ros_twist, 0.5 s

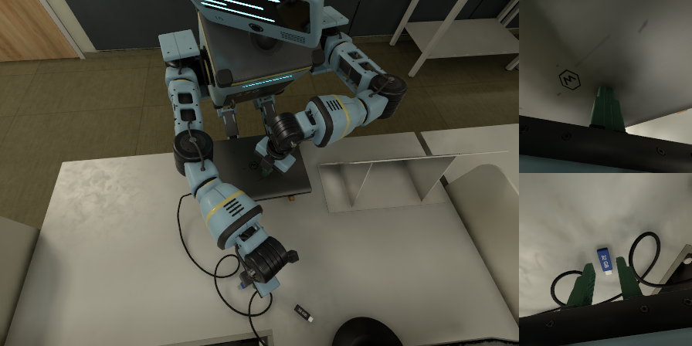R 725 -233 50, 4 -16 -99, 97 23 1, 31. L 445 -94 96, -3 -21 -98, 85 51 -14, 0. Base. Camera 782 -249 774, -44 17 -88, 33 94 2

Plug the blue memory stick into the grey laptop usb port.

right_twist: {linear: {x: 0.000, y: -0.007, z: -0.014}, angular: {x: 0.00, y: 0.00, z: 0.00}}
right_gripper: {position: 0.031}
left_twist: {linear: {x: 0.000, y: 0.000, z: 0.000}, angular: {x: 0.00, y: 0.00, z: 0.00}}
left_gripper: {position: 0.000}
cmd_vel: {linear: {x: 0.000, y: 0.000}, angular: {z: 0.000}}
